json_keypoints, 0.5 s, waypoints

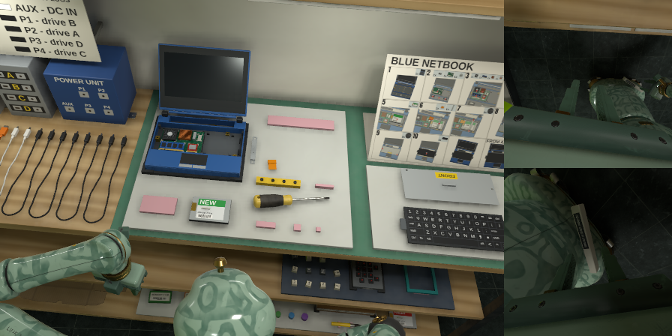R 248 -93 381, -31 19 -93, 79 -49 -36, 44. L 422 271 777, 1 -1 -100, -18 -98 1, 29. Base. Camera 29 -35 1842, 60 3 -80, 9 -100 3
{"right": {"points": [285.9, -116.0, 492.7, 223.2, -78.0, 392.6, 273.6, -108.8, 369.4]}, "left": {"points": [420.5, 272.5, 897.5, 417.9, 247.4, 777.6, 426.6, 295.6, 777.3]}, "base": [0.0, 0.0, 0.000]}

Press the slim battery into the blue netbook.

{"right": {"points": [269.0, -102.1, 447.2, 205.2, -64.4, 347.7, 256.0, -94.3, 324.0]}, "left": {"points": [420.5, 272.3, 897.2, 417.8, 247.1, 777.4, 426.5, 295.4, 777.1]}, "base": [-0.1, 0.0, 0.000]}
